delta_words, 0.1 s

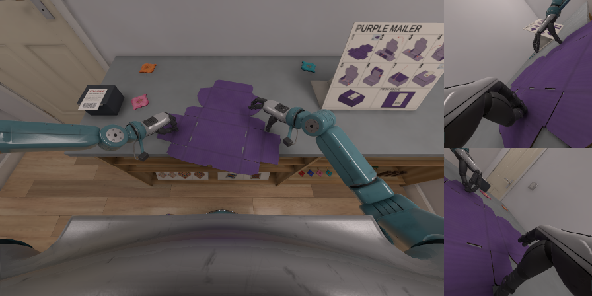R 156 486 385, -26 91 31, -59 -41 70, 96, tips 15 -13 122, 21 106 124, 4 106 125. L -193 504 344, 27 91 31, -58 41 -70, 0, tips 13 -47 121, 23 -47 124, 3 -51 125. Base. Head 0 63. Camera 1280, 0 89 45, 100 0 0

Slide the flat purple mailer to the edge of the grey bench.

R right 0 tipaway 0t500497498i500500500 L away 1 tipaway 0t500505501i500498500m500501500 B500500500
